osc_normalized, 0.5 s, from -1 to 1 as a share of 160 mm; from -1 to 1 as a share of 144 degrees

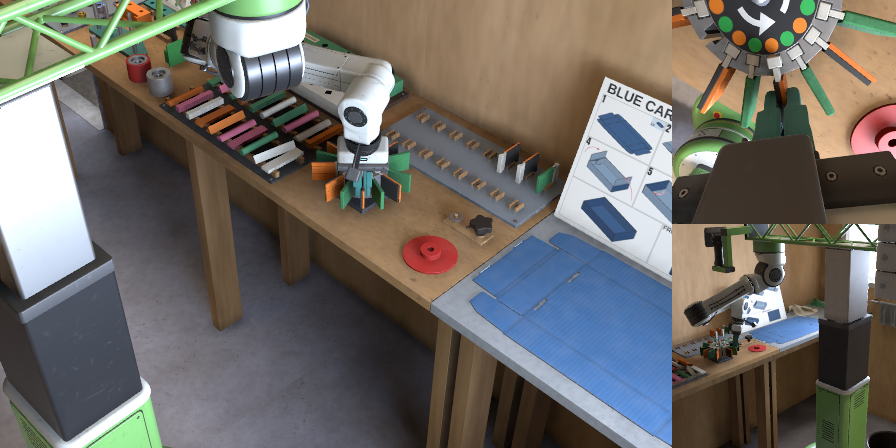R 583 23 73, 13 12 -99, 68 -73 0, 7. Base. Camera -415 -911 1161, 53 54 -65, 70 -71 -1

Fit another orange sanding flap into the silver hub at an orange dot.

[0.000, 0.000, -0.046, 0.004, 0.000, 0.000, 0.62, 0.000, 0.000, 0.000]
